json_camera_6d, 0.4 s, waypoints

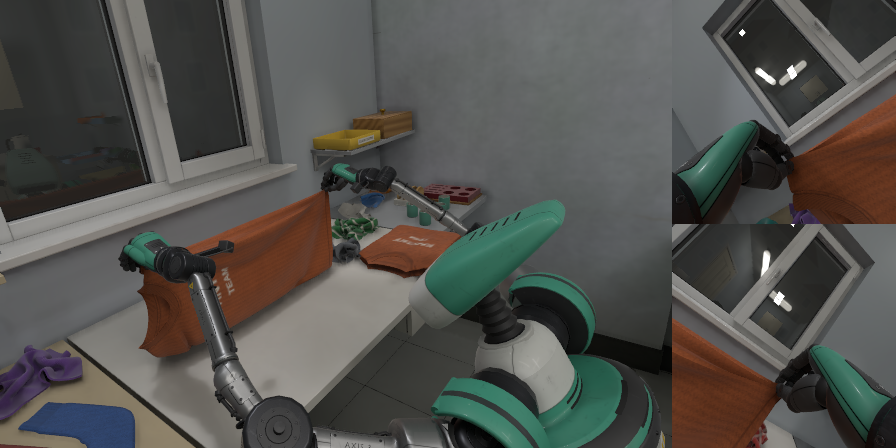R -30 -116 1347, -54 49 68, -58 -80 13, 0, tips 16 47 122, 20 57 126, 4 53 124, -12 49 122, -28 50 109. L -416 88 897, -54 50 68, 58 81 -13, 0, tips 18 -44 123, 23 -57 126, 4 -55 125, -12 -49 122, -28 -51 109. Base. Camera 1442, -9 -93 -35
{"right": {"position": [-0.030, -0.116, 1.347], "rotation": [-0.613, 0.330, -0.718, -0.580, -0.805, 0.125], "gripper": 0.000, "thumb": [0.016, 0.047, 0.122], "index": [0.020, 0.057, 0.126], "middle": [0.004, 0.053, 0.124], "ring": [-0.012, 0.049, 0.122], "little": [-0.028, 0.050, 0.109]}, "left": {"position": [-0.416, 0.088, 0.897], "rotation": [0.610, -0.318, 0.726, 0.576, 0.807, -0.130], "gripper": 0.000, "thumb": [0.018, -0.044, 0.123], "index": [0.023, -0.057, 0.126], "middle": [0.004, -0.055, 0.125], "ring": [-0.012, -0.049, 0.122], "little": [-0.028, -0.051, 0.109]}, "base": [0.000, 0.000, 0.000]}

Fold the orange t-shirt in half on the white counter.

{"right": {"position": [0.006, -0.089, 1.330], "rotation": [-0.613, 0.332, -0.717, -0.617, -0.768, 0.172], "gripper": 0.000, "thumb": [0.019, 0.068, 0.111], "index": [0.020, 0.038, 0.118], "middle": [0.004, 0.047, 0.121], "ring": [-0.012, 0.049, 0.122], "little": [-0.028, 0.051, 0.109]}, "left": {"position": [-0.380, 0.115, 0.881], "rotation": [0.610, -0.316, 0.726, 0.609, 0.773, -0.175], "gripper": 0.000, "thumb": [0.019, -0.068, 0.111], "index": [0.019, -0.039, 0.119], "middle": [0.004, -0.047, 0.121], "ring": [-0.012, -0.049, 0.122], "little": [-0.028, -0.051, 0.109]}, "base": [0.000, 0.000, 0.000]}
